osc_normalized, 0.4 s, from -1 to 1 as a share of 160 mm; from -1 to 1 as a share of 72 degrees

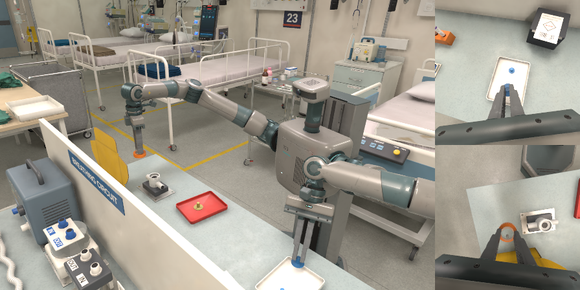R 676 -408 148, 0 -1 -100, 9 100 -1, 35. L 468 374 90, 35 23 -91, 56 -83 1, 11. Base. Camera 996 792 755, -47 -77 -44, -86 52 1

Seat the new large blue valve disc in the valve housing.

[0.002, -0.002, -0.002, 0.000, 0.000, 0.000, 0.54, 0.165, -0.503, 0.152, 0.005, -0.003, -0.075, 0.88, 0.000, 0.000, 0.000]
